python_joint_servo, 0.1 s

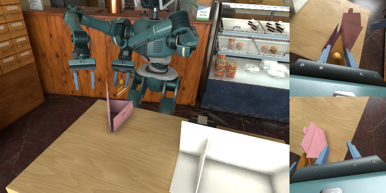R joints 117 31 -118 86 -71 54 14, 584 -113 185, 34 26 -90, 59 -81 0, 56. L joints 119 1 -114 112 -109 83 126, 448 -12 155, 68 17 -71, 24 -97 0, 44. Torso joints 328. Base. Camera 1206 406 602, -80 -31 -51, -38 93 4
right.servo_j([2.047, 0.537, -2.061, 1.508, -1.244, 0.951, 0.239])
right.gripper.move(0.056)
left.servo_j([2.074, 0.020, -1.987, 1.950, -1.910, 1.448, 2.204])
left.gripper.move(0.044)
torso.move(0.328)
base.move(0.000, 0.000, 0.000)

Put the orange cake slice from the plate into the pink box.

right.servo_j([2.046, 0.536, -2.061, 1.506, -1.244, 0.951, 0.238])
left.servo_j([2.055, 0.037, -2.006, 1.890, -1.931, 1.415, 2.143])
left.gripper.move(0.042)
